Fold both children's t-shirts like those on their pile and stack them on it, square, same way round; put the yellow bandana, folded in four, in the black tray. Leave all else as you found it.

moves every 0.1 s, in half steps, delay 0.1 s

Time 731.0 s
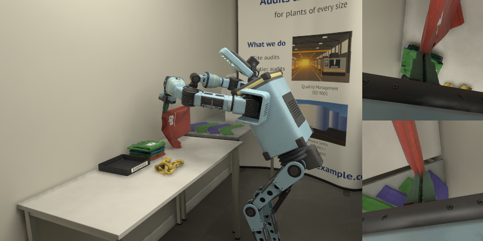C511 R509586852471594517418467547004e599551851 L466584778471594516581533452003e510552701

R472456515508500511500 L472458517508500511500
R472460517506500511500 L472460517508500511500
R472462517506500511500 L474462516506500511500
R474466514506500511500 L474466516506500511500
R476470514506502509500 L476470514506500509500
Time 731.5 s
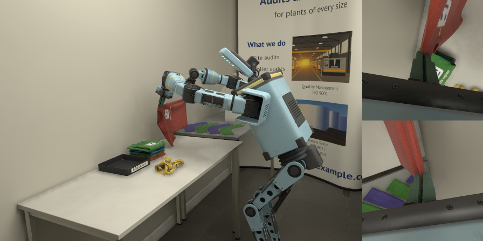C511 R501575856462590522422457545004e596547847 L458574783462590522578543454003e512548706

R478474514505500507500 L478474512505500507500
R481478509505500507500 L482478511503500508500
R485482508503500508500 L485484508503500506500
R489484508503500506500 L487488508503500506500
R491488506 L491490506
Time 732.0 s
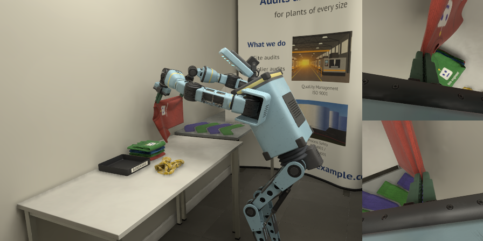C511 R497570859457587525425450544004e594545844 L454568785457587525575549456003e514546709

L494494503
hold
R500500502
hold
hold
